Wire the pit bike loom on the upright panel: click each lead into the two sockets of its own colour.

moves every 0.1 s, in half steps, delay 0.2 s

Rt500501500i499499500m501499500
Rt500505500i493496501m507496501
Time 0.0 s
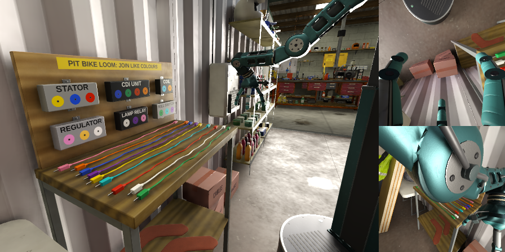C515 R580539513500600500401500485148t500416653i573542653m427542653e614470472

Rt500524506i478487506m522487506
Rt500533507i478487505m522487505
Rt500533505i478487503m522487503
Rt500537499i478487501m522487501
Rt500539492i478487499m522487499
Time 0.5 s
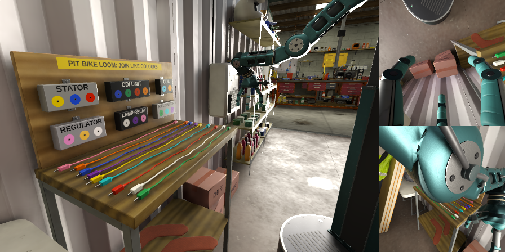C515 R580539513500600500401500485103t500442659i553531658m447531658e614470472

Rt500539486i481489497m519489497
Rt500536480i487493496m513493496
Rt500532475i492495496m508495496
Rt500526475i495497497m505497497
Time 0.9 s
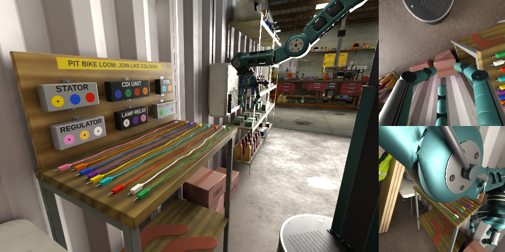C515 R580539513500600500401500485034t500490649i529516656m471516656e614470472

Rt500521477
Rt500516481
Rt500508485
R494502500503500503500t500503490
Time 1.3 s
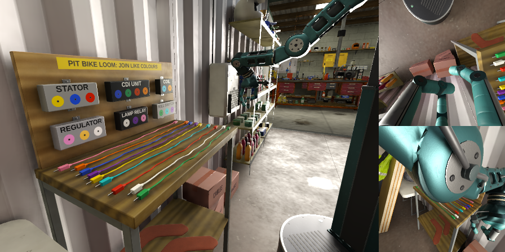C515 R580539513500600500401500485034t500524619i522513653m478513653e614470472

R485504498505498511500
R474508489510498520500t500499495
R463510480515500529500
R455510459517502537500
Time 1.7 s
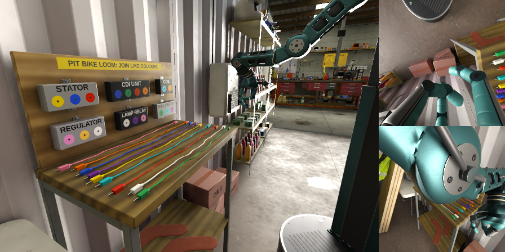C515 R577539513495600503401495484037t500529607i522513653m478513653e616472469

R450506438517502543500t500500499
R452502416514502546500
R458496400507502546500
R465494389502500541500t500500501
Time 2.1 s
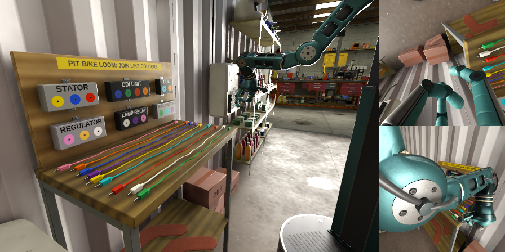C515 R567541504469594515406472483036t500528603i522513653m478513653e626483457

R474492385496500535500
R482492382492498529500t500501502
R486492383489496526500t500501502
R493494383488494522500t500501502
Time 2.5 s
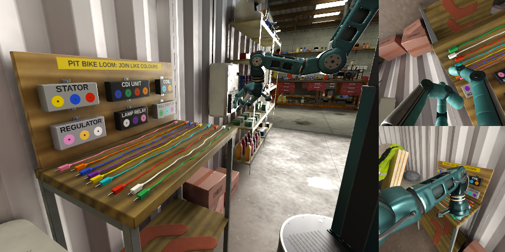C515 R559539481445582517417447483036t500529604i522513653m478513653e639489445

R497494384485492519500
R503496382484492515500
R507496383483490513500
R511498388484490509500
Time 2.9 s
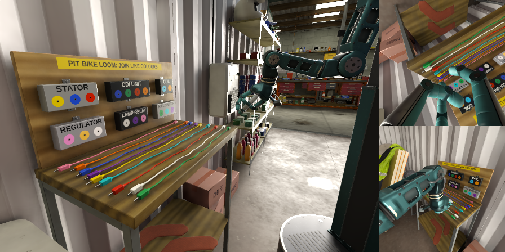C515 R556537456432573508427434485037t500530606i522513653m478513653e648492439

R513498396485490506500
R513498409487490506500
R511498426488492503500
R509498445490494503500
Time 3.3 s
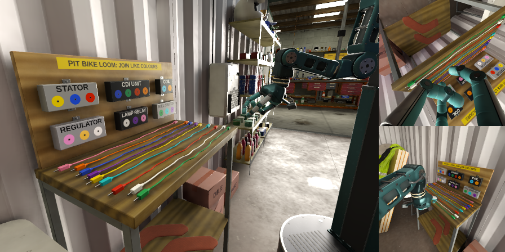C515 R558536433427569496432428488037t500530606i522513653m478513653e654492437

R507498460492494502500
R506500477
hold
R499500498
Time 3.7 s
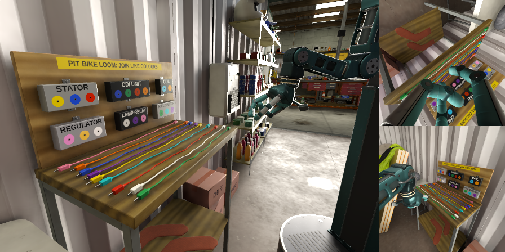C515 R560536422426567489434426489037t500530606i522513653m478513653e655492436

hold
R500500500
B502500503
B507500510
B515500521
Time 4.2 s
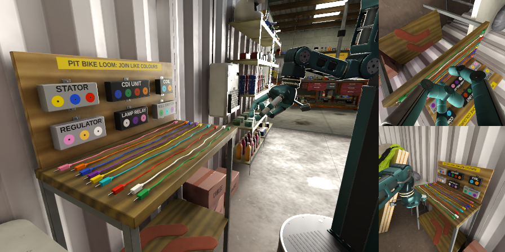C515 R560536421426567489434426489037t500530606i522513653m478513653e655492436

B523501533
R494504495 B531501543
R494504495499500498500 B538502552
B544502559
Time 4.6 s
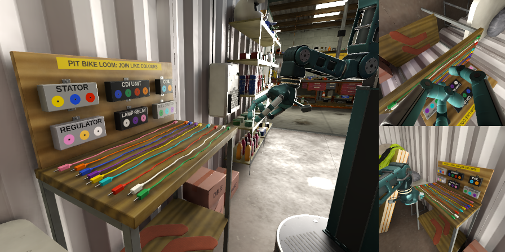C515 R554536409427567482435425484037t500530606i522513653m478513653e647492432

B548503567
B552503572
R501500496 B556504578
B559505581
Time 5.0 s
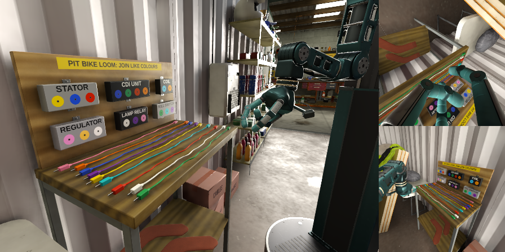C515 R542536381433567469439426472037t500530606i522513653m478513653e630492421

B560505584
B560505582
B560505580
B558504578
